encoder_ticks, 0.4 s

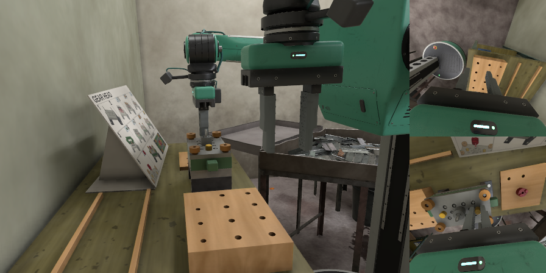R joints 97 26 -96 110 -86 85 -94, 505 -45 975, 1 0 -100, -6 -100 0, 14. L joints 108 69 -97 124 -79 95 -39, 456 329 1044, 0 0 -100, 100 -7 0, 39. Torso joints 613. Camera 617 655 1141, -15 -96 -24, -99 17 -4
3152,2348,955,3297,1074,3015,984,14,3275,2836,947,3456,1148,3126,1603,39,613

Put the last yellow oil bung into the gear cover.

3150,2349,953,3298,1073,3015,984,0,3275,2835,947,3455,1149,3127,1602,39,612
